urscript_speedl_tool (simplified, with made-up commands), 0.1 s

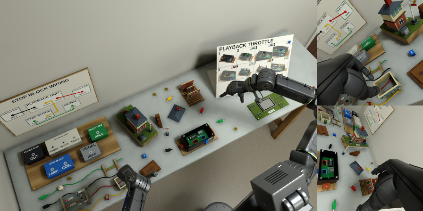R 352 1144 678, 0 100 0, -96 0 27, 60, tips 13 -11 103, 13 88 104, 5 37 63, -8 33 56, -18 33 50. L -102 1256 348, 1 100 -3, 63 -3 -78, 8, tips 13 -25 105, 13 -54 106, 6 -37 63, -9 -34 55, -18 -32 50. Base. Camera 2256, 2 87 49, 100 -2 0

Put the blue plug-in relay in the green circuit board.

right: speedl(in_tool([0.005, 0.004, -0.001, 0.00, 0.00, 0.00]), a=5)
right: rq_move(65)
right: set_thumb([0.000, 0.000, 0.000])
right: set_index([0.000, 0.000, 0.000])
right: set_middle([0.000, 0.000, 0.000])
right: set_ring([0.000, 0.000, 0.000])
right: set_little([0.000, 0.000, 0.000])
left: speedl(in_tool([-0.006, 0.000, 0.002, 0.00, 0.00, 0.00]), a=5)
left: rq_move(231)
left: set_thumb([0.000, 0.000, 0.000])
left: set_index([0.000, 0.000, 0.000])
left: set_middle([0.000, 0.000, 0.000])
left: set_ring([0.000, 0.000, 0.000])
left: set_little([0.000, 0.000, 0.000])
set_base([-0.066, 0.121, 0.00])
